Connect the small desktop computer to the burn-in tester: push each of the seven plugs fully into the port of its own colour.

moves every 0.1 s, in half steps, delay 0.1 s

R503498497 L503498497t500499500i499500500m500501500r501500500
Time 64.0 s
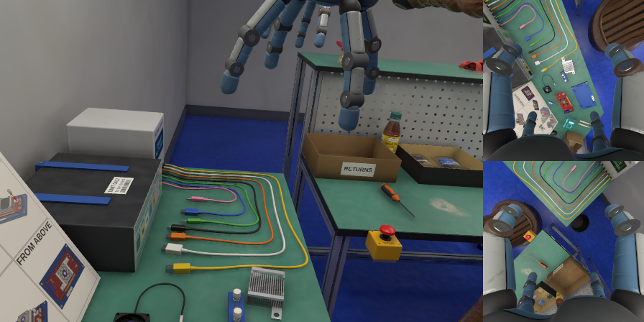C522 R542518494488599487495512599195t500390679i609500679m500609679r391500679e628481566 L523523381494599512593501537196t500610679i610500679m500390679r390500679e561474276

R499502498t500506500i494500500m500494500r506500500 L502500501500498500500t500494500i494500500m500506500r506500500
R495506497499502502500t500512500i489500500m500489500r511500500 L500506506501494502500t500488500i488500500m500512500r512500500
R488512495497502503500i489500500m500489500r511500500 L499512513501490504500t500489500i488500500m500512500r512500500
R482518494495502503500t500509500i489500500m500489500r511500500 L499516519501486504500t500491500i489500500m500511500r511500500
R478524494493504506500t500506500i489500500m500489500r511500500 L497520526501480504500t500494500i489500500m500511500r511500500
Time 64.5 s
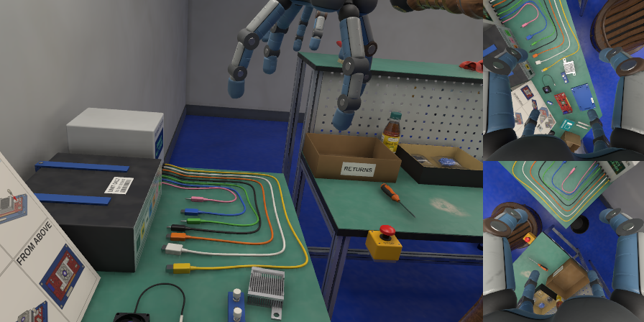C522 R539521494487598485496515599174t500403679i597500679m500597679r403500679e627484566 L523526384491599512590503544174t500597679i596500679m500404679r404500679e560475278

R471530493493506506500t500505500i489500500m500489500r511500500 L496526530502476506500t500495500i489500500m500511500r511500500
R471532491491506506500t500505500i489500500m500489500r511500500 L496528530502474508500t500495500i489500500m500511500r511500500
R469532492491506506500t500507500i489500500m500489500r511500500 L496528530502474508500t500493500i489500500m500511500r511500500
R471532491491504506500t500508500i489500500m500489500r511500500 L498526532502476508500t500492500i489500500m500511500r512500500
R471532491492504508500t500508500i489500500m500489500r511500500 L498528530502476506500t500491500i488500500m500512500r512500500
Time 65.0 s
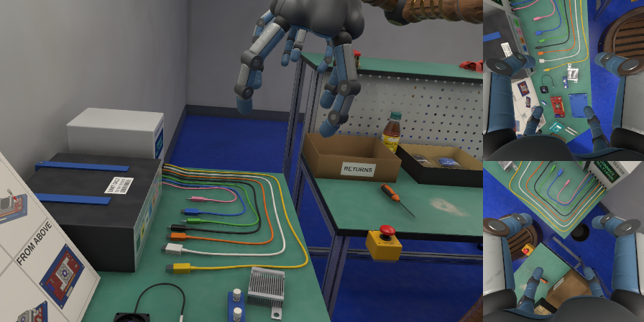C522 R530531492481596478500523597147t500413679i580500679m500580679r420500679e624495565 L520534393483598510576507564147t500587679i580500679m500420679r421500679e556476286

R473532493492506508500t500508500i489500500m500489500r511500500e498536494 L498528530504474507500t500491500i488500500m500512500r512500500
R473534493491506506500t500509500i489500500m500489500r511500500 L495528528506474507500t500491500i488500500m500512500r512500500
R473532493491506506500t500509500i488500500m500488500r512500500 L497528528506476507500t500491500i488500500m500512500r512500500
R473532493491506506500t500509500i488500500m500488500r512500500 L497528528504476507500t500491500i488500500m500512500r512500500
R473532493491506506500t500509500i488500500m500488500r512500500 L497528528505476509500t500491500i488500500m500512500r512500500
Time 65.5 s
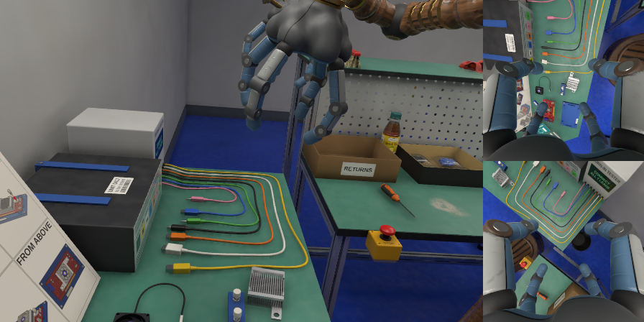C522 R521540490475592471504531595117t500426679i564500679m500564679r436500679e624506563 L518542402476597508558508581116t500573679i562500679m500438679r438500679e552479293

R475534492491504506500t500511500i487500500m500487500r513500500 L497528528506474509500t500489500i488500500m500512500r512500500
R475534492491504506500t500512500i487500500m500487500r513500500 L497528526506474509500t500488500i488500500m500512500r512500500
R478532494491506506500t500512500i487500500m500487500r513500500 L497528526506476509500t500488500i487500500m500513500r513500500
R478532494491506506500t500513500i487500500m500487500r513500500e503538489 L498528525506476509500t500487500i487500500m500513500r513500500e492530531
R478532494491506506500t500513500i487500500m500487500r513500500e503536489 L498526523508476508500t500487500i487500500m500513500r513500500
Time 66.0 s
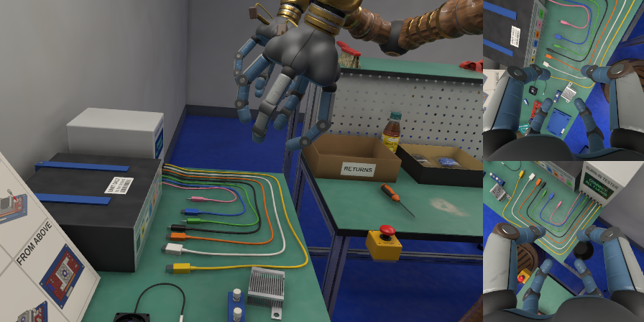C522 R514550488469588464507540592081t500444679i545500679m500545679r455500679e624517560 L516550410467594506535507593080t500555679i544500679m500456679r456500679e549485302

R478532494491506506500t500513499i487500499m500487499r513500499e500540485 L498528523508476508500t500487500i487500500m500513500r513500500
R478534494489504507500t500513499i486500499m500486499r514500499e502544483 L498528523506476509500t500487500i487500500m500513500r512500500
R478532496489504507500t500513500i494500500m500494500r506500500 L498528523508476508500t500487499i494500499m500506499r506500499
R480532495491506505500t500512500i495500500m500495500r505500500 L498528523508476508500t500487499i495500499m500505499r505500499
R480534493491506505500t500511500i497500500m500497500r503500500 L497528519508476508500t500499499i497500499m500503499r503500499
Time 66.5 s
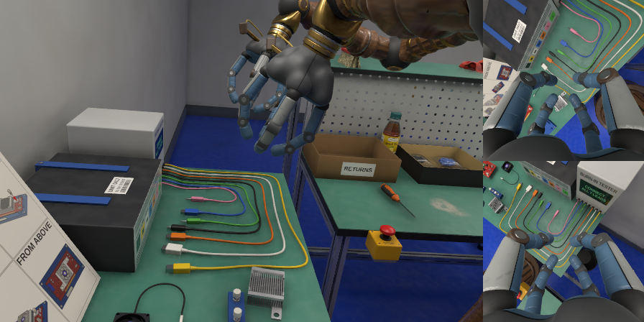C522 R506560487463583458509549587046t500464679i531500679m500531679r469500679e625528556 L514558417459591504511501599045t500535679i530500679m500470679r470500679e548492310

R480534493491504506500t500503498i491500497m500491497r509500497 L499530521510478508500t500492496i483500493m500517493r517500493
R482532494491504506500t500514493i475500488m500475488r525500488 L499528519511478510500t500498500i499500500m500501500r501500500
R484532494491504505500t500501500i499500500m500499500r501500500e504534482 L499528519511476510500t500498501
R482534494489506505500t500511496i488500493m500488493r512500493e503532481 L499528519511476510500t500500503
R482534494489506505500t500494504i514500506m500514506r486500506 L497528519511478510500t500497501
